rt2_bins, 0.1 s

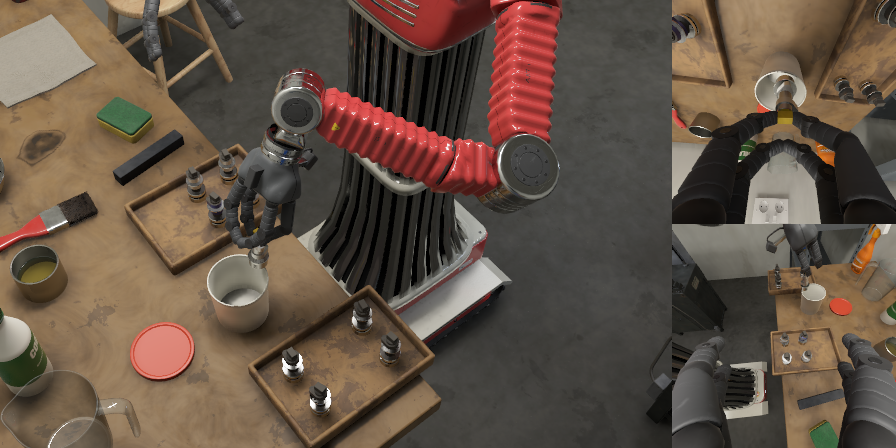R 463 -47 302, 6 73 -68, 100 -8 0, 126, tips 18 -74 147, 18 74 147, -18 74 147, -18 -74 147. L 583 277 199, 46 5 -88, -12 99 0, 10, tips 18 14 146, 18 -12 146, -18 -5 145, -18 5 145. Camera 918 908 1200, -37 -46 -81, -79 61 1

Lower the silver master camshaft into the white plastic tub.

0 128 128 128 128 128 128 0 128 128 128 128 128 128 128 128 128 128 128 128 133 128 128 127 132 128 255 128 128 128 128 128 128 128 128 128 128 128 128
